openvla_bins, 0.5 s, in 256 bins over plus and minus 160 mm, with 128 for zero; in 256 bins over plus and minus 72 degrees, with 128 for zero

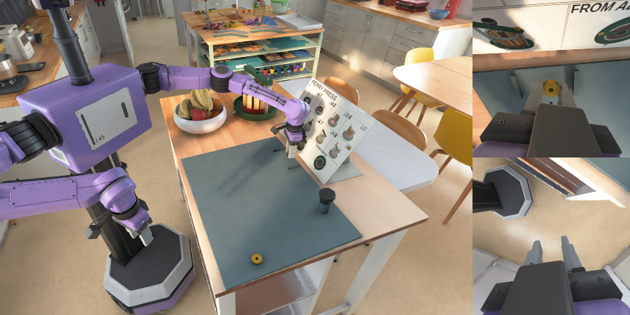R -265 219 747, 5 73 69, 86 32 -41, 38. L 236 -22 1158, 1 77 64, 9 64 -77, 31. Base. Camera 1674, -1 -77 -64

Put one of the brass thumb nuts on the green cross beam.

128 128 128 128 128 128 103 116 32 130 127 109 112 0 128 128 128
